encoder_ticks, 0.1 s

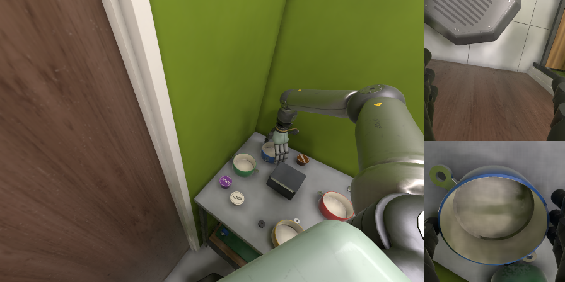R joints 89 58 -122 63 -60 14 -72, 531 -562 863, 0 0 -100, -99 15 0, 120, tips 0 -70 146, 23 68 147, 0 68 147, -23 68 147. L joints -42 5 -9 127 0 -97 -46, 163 196 755, -22 0 -98, -56 82 12, 126, tips 0 76 145, 23 -74 147, 0 -74 147, -23 -74 147. Torso joints 809. Base. Head -24 46. Camera 126 -35 1537, 63 -28 -72, -41 -91 0
3060,2706,657,2761,1371,2209,1224,120,0,-70,146,23,68,147,0,68,147,-23,68,147,1573,2099,1951,3492,2051,942,1529,126,0,76,145,23,-74,147,0,-74,147,-23,-74,147,809,0,0,2048,1773,2569

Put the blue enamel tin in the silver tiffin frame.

3046,2701,659,2754,1384,2209,1226,122,0,-71,145,23,69,147,0,69,147,-23,69,147,1572,2100,1951,3492,2051,942,1529,126,0,76,145,23,-74,147,0,-74,147,-23,-74,147,809,0,0,2048,1774,2569
